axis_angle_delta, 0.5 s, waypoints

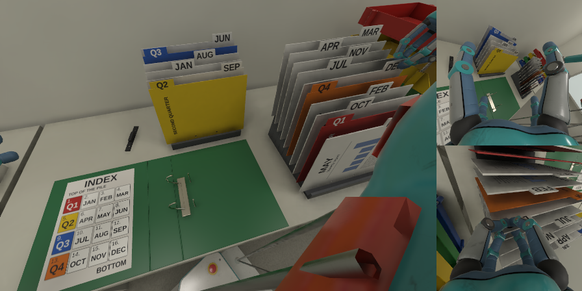R 162 -678 1006, 21 38 -90, 89 30 33, 2, tips 0 -7 122, 7 0 123, 0 8 122, -7 0 122. L 450 90 1075, 31 -93 -18, 6 -17 98, 126, tips 0 73 123, 73 0 123, 0 -73 123, -73 0 123. Base. Head -40 52. Camera 133 -48 1214, 47 -40 -79, -64 -77 0

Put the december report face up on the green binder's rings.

right position: 0.8 0.5 3.6; rotation: 0.98 0.17 -0.12 7.0; gripper: 0.0; thumb: 0.0 2.6 -2.2; index: -3.8 0.0 -4.3; middle: 0.0 -3.7 -3.8; ring: 3.8 0.0 -4.0
left position: 0.0 0.0 0.0
base: 0.0 0.0 0.0
